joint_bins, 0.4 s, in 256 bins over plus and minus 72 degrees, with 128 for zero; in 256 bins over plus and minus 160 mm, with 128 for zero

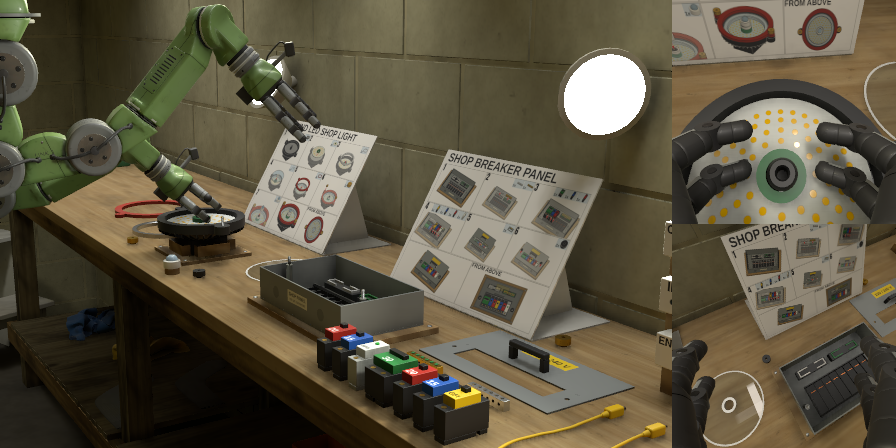R joints 13 -9 96 53 31 -120 140, 592 -365 335, 61 -33 -72, -47 -88 0, 126, tips 18 -74 147, 18 74 147, -18 74 147, -18 -74 147. L joints -23 -23 51 88 144 85 -100, 571 40 93, 72 -10 -69, -14 -99 0, 48, tips 18 32 130, 18 -32 131, -18 -34 131, -18 34 131. Torso joints 699. Base. Camera -296 -1898 544, 52 83 -22, 85 -53 0

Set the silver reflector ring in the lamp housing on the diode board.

128 128 128 128 128 128 128 255 128 128 128 128 128 128 128 128 128 128 128 128 134 125 138 132 121 144 120 136 128 138 140 128 119 140 128 119 140 128 136 140 128 128 128 128
